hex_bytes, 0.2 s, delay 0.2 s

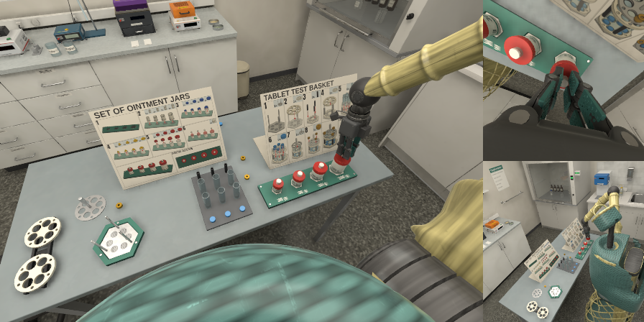R 384 602 528, 8 99 -14, 85 1 53, 13. Base. Head -20 51. Camera 1603, 0 78 63, 100 0 0

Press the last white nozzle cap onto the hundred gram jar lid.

7FF80283D800800800FFF800800800800800
